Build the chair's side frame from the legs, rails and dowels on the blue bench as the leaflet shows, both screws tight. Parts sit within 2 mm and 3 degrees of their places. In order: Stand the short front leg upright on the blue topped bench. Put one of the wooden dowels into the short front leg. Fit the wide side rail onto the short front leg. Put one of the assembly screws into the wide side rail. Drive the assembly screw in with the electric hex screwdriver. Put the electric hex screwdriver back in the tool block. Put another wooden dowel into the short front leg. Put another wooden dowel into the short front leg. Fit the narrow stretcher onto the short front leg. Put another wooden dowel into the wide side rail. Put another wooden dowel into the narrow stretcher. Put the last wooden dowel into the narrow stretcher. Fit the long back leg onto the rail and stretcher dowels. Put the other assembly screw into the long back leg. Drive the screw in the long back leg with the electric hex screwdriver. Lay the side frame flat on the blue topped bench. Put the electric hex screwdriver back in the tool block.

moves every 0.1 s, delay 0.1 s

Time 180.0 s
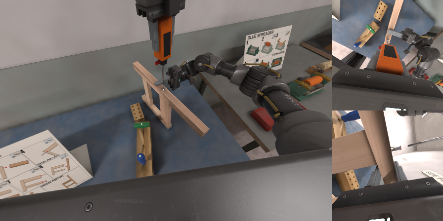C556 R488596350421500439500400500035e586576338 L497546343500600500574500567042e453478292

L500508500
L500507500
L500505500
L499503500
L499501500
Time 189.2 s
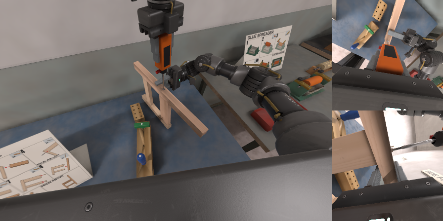C556 R488596350420500440500400500035e587577338 L497555343500600501574500567042e449482297

L500506500
hold
hold
L500505501
hold
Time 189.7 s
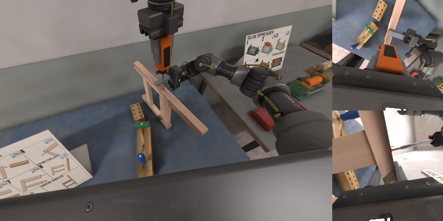C556 R488596350420500440500400500035e587577338 L496555343500600501574499567042e449482298

L500505500
L500505500
hold
hold
hold
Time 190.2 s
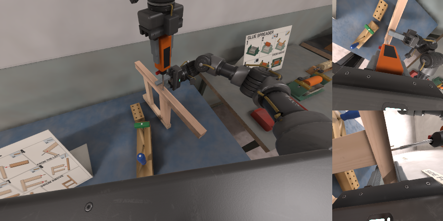C556 R488596350420500440500400500036e587577338 L496556343500600500573500568042e449482298

L500505501
hold
hold
L500502500500501500500
L500498499500498500500
L499495499
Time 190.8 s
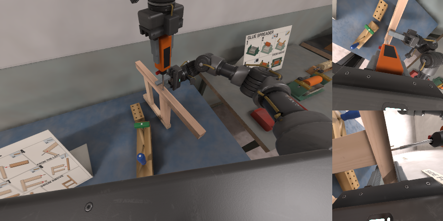C556 R488596350420500440500400500035e587577338 L496556343500600500573500568042e449482298

L499491499
R499498499 L498485497
R500495499 L496483493500501500500
R501489498502499497500 L488495480500506500500
R502485496505500493500 L480512466500511500500
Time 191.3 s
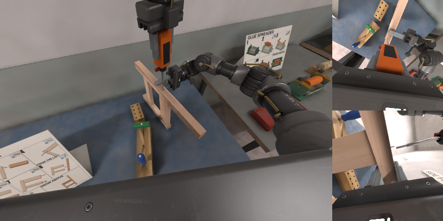C556 R488595350421500439500400500035e586576338 L496551341500600500573500569042e449480295

R503489493510500488500 L474530456500515500500
R504498490513499484500 L472540453500517500500e451508510
R507507490514499482500 L473548454500517500500e458513512
R509514491515500481500 L476552457499518500500e467518514
R510521492515500481500 L478555459499518500500e476522517
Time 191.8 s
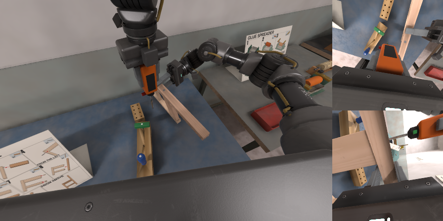C556 R490594347424529441477404483035e591564340 L484567322500600501587500549042e427482298

R510525492515499481500 L478556461499518500500e485525519
R509529492515499480500 L479556463500517500500e493527521
R509533492515500480500 L480556466500516500500e501531523
R511538493515500479500 L485549474500513500500e506531522
R512542493515499479500 L491538483499509500500e508527518
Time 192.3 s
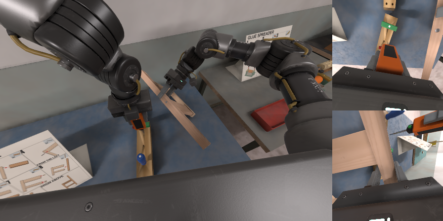C556 R494608343440566454448425460035e590554341 L474595304500600501598500520042e420495308

R512545493515499479500 L496522491499505500500
R511547493516500479500 L498510496
R511550493516500479500
R511552493516499478500e463505505 L500500499
R512552493515499478500e456509505
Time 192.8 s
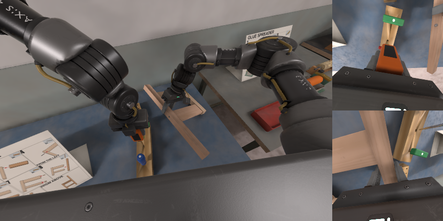C556 R499633340467591476428459444035e580554343 L471607299500600500599500511042e422503314

R512551494515500479500e452513503
R510545495513500482500
R508537497511499486500
R505525498507499490500
R503515499
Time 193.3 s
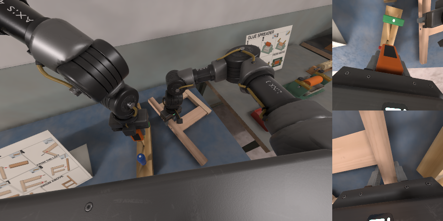C556 R504658337495600496421494439035e562563344 L471607299500600500599500512042e422503314

R501507499
R500504500
hold
hold
hold
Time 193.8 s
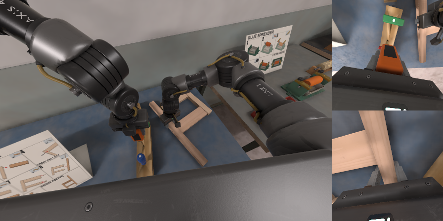C556 R505663337501600498421500438035e557566343 L471607299500600500599500512042e422503314

hold
hold
L500498499
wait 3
R500499500502501501518 L501502499
L501506499501499501500
L500510499
L500511500501499500500
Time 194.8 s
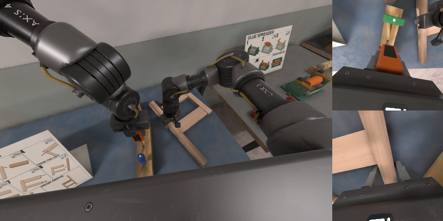C556 R505663337501600499421500439052e558566343 L471609299500600501599500512042e423504315

L501510500500499500500
L500507500
L500503500
R500500499
hold
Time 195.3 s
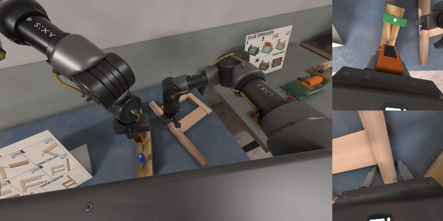C556 R505663337500600500421500439053e558566343 L471613299499600501599500513042e425508317

hold
hold
L500504500
L500510500
L500518500
L499522500
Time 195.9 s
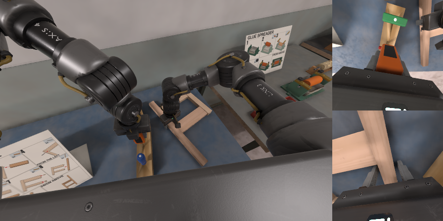C556 R505663337500600500421500439053e558566344 L471616299499600501599500513042e426510318

L499524500
L500521500
L500514500
L500508500
hold
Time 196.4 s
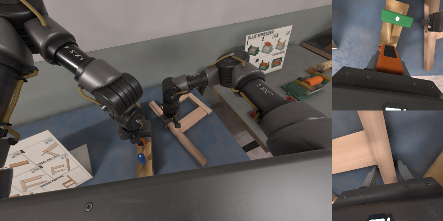C556 R505663337500600500421500439053e558566343 L471626300500600501599500513042e428521322

L500501499500500500526
hold
hold
L500500500
R500499500 L500499500
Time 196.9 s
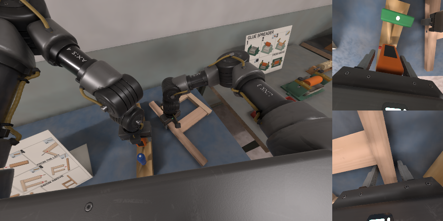C556 R505663337500600500421500439053e558566344 L471627300500600501599500513068e428522323

R500496500 L500495500
R500490500 L500490500
R500478500 L500480500e497477492
R500466500 L500470500
R500454500e503464504 L500463500
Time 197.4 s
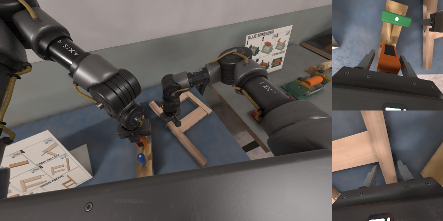C556 R505657337500600500421500439053e558563344 L471621300500600501599500513068e427518321

R500450500e501452503 L500461499
R500459500e500457501 L500459499
R500473500e501473500 L500459500
R501489500e501489500 L500468500
L500479500
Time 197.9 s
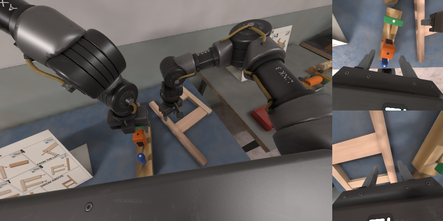C556 R505638338500600500421500439053e559545345 L471601300500600501599500513068e422499312

L500490501
hold
L500499500
hold
hold
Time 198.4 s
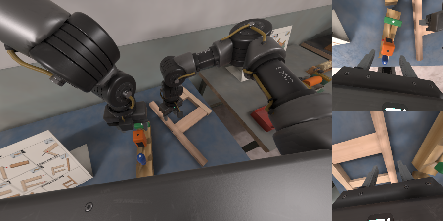C556 R505639337500600500421500439053e559545345 L471598300500600501599500513068e420495309

hold
hold
hold
hold
L500500500
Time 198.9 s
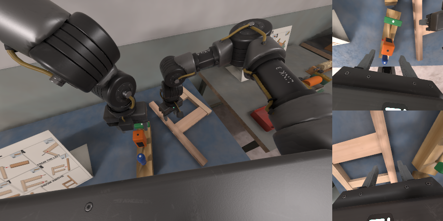C556 R505639338500600500421500439053e559545345 L471598300500600501599500513068e420495309

hold
hold
hold
hold
hold
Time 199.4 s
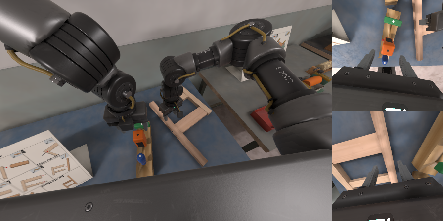C556 R505639338500600500421500439053e559545345 L471598300500600501599500513068e420495309

done
